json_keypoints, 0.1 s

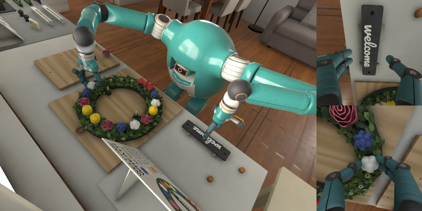R 566 -210 833, 1 1 -100, 36 -93 -1, 31, tips 0 -24 144, 12 21 146, -12 27 146. L 338 319 844, -1 0 -100, 100 2 -1, 80, tips 0 49 146, 12 -48 147, -12 -48 147. Base. Camera 855 368 1413, -57 -37 -74, -68 71 16
{"right": {"points": [564.5, -211.5, 953.4, 556.4, -186.2, 833.7, 575.0, -234.0, 833.3], "thumb": [0.0, -24.4, 144.0], "index": [11.5, 21.3, 145.9], "middle": [-11.5, 26.7, 146.0]}, "left": {"points": [338.5, 319.0, 963.9, 387.5, 320.2, 843.5, 287.8, 318.7, 844.2], "thumb": [0.0, 48.8, 145.7], "index": [11.5, -47.9, 147.0], "middle": [-11.5, -47.9, 147.0]}, "base": [0.0, 0.0, 0.000]}

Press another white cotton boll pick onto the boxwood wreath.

{"right": {"points": [565.3, -211.6, 950.0, 558.2, -193.6, 830.1, 571.8, -228.2, 829.8], "thumb": [0.0, -17.4, 141.5], "index": [11.5, 14.8, 143.9], "middle": [-11.5, 19.7, 144.5]}, "left": {"points": [340.3, 318.5, 964.1, 389.2, 319.7, 843.6, 289.3, 318.2, 844.5], "thumb": [0.0, 48.9, 145.6], "index": [11.5, -48.3, 147.0], "middle": [-11.5, -48.3, 147.0]}, "base": [0.1, 0.0, 0.000]}
